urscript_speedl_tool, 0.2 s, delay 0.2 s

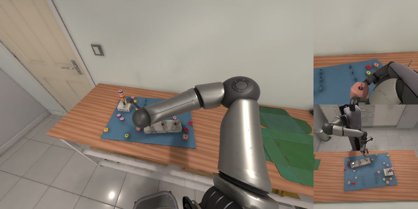R -44 429 379, -36 79 50, 81 0 59, 12, tips 14 22 104, 12 56 105, 6 38 53, -8 36 47. Base. Camera 636, 0 71 70, 100 0 0

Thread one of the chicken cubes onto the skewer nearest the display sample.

speedl(in_tool([-0.096, -0.002, 0.124, 0.00, 0.00, 0.00]), a=5)
rq_move(255)
set_thumb([0.000, 0.000, 0.000])
set_index([0.000, 0.000, 0.000])
set_middle([0.000, 0.000, 0.000])
set_ring([0.000, 0.000, 0.000])
set_base([0.000, 0.000, 0.00])
